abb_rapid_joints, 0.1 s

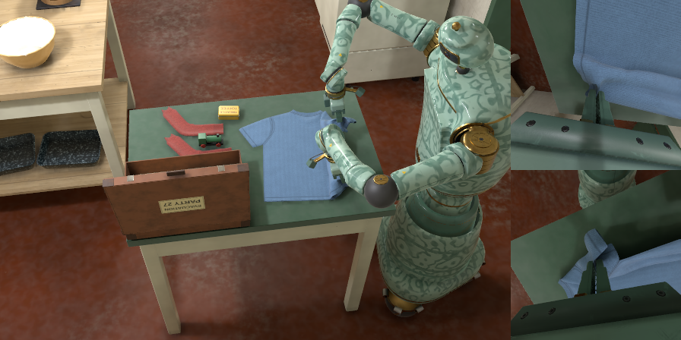R joints 118 33 -118 111 -97 85 -135, 427 -140 91, -18 -1 -98, 0 100 -1, 4. L joints 100 30 -102 101 134 -101 101, 428 113 55, -31 0 -95, 1 -100 -1, 3. Torso joints 254. Base. Camera 687 1314 1542, 2 -64 -77, -100 -1 -2
T_ROB_R: MoveAbsJ [118.4,32.5,-117.6,111.0,-97.0,85.4,-134.6], vmax, fine, tool0;
T_ROB_R: g_MoveTo 4.2;
T_ROB_L: MoveAbsJ [99.6,29.5,-101.9,100.8,134.3,-101.2,100.8], vmax, fine, tool0;
T_ROB_L: g_MoveTo 3.3;
Set_torso [253.7];
Set_base [0.0,0.0,0.0];

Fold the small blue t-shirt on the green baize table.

T_ROB_R: MoveAbsJ [118.7,33.8,-119.4,119.5,-101.5,80.4,-124.6], vmax, fine, tool0;
T_ROB_R: g_MoveTo 6.4;
T_ROB_L: MoveAbsJ [99.2,31.4,-102.1,107.4,127.1,-97.6,104.5], vmax, fine, tool0;
T_ROB_L: g_MoveTo 0.0;
Set_base [0.0,-0.1,0.0];
